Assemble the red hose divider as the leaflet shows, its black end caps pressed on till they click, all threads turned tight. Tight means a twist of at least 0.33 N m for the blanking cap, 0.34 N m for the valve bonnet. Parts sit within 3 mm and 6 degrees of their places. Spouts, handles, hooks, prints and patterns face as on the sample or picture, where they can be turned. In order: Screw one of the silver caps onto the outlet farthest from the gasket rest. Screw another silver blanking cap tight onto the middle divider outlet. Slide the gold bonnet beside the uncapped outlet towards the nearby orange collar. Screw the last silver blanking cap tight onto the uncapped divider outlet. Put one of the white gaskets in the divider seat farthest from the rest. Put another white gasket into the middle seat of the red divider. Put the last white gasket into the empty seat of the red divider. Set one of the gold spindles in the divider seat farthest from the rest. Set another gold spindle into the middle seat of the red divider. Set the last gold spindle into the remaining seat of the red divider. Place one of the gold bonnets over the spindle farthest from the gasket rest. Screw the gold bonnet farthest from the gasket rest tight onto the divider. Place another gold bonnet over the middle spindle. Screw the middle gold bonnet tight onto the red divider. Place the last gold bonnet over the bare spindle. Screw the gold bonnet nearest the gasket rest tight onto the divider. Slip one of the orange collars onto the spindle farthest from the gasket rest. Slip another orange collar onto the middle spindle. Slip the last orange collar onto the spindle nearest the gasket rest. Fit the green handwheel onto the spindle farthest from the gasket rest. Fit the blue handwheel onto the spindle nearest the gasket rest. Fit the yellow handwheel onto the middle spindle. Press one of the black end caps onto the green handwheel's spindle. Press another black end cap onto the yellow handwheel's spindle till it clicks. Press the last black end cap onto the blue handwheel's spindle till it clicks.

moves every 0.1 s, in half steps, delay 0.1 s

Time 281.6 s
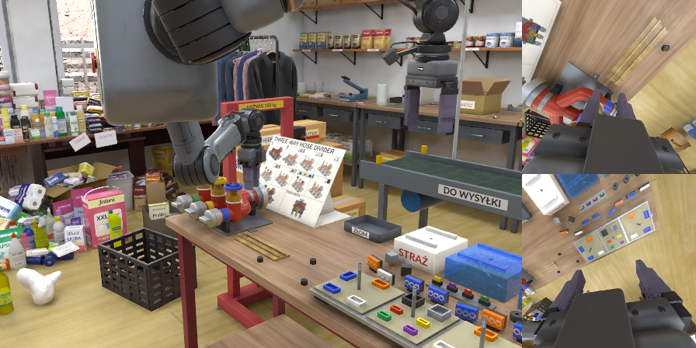C515 R582543492500600500534500406094e558457424 L491611620500600500453500412032e457573540

L572530416499528498500
L572530416499528498500
L573530417500528500500
L570532416498528501500
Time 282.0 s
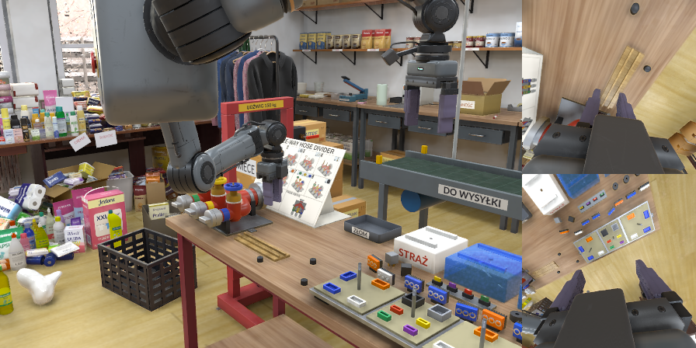C515 R581543492500600500534500406094e558457424 L508618601500600500434500425032e455574531

L570530416499528498500
L571532418499528498500
L567544423500526500500
L562556432500522500500
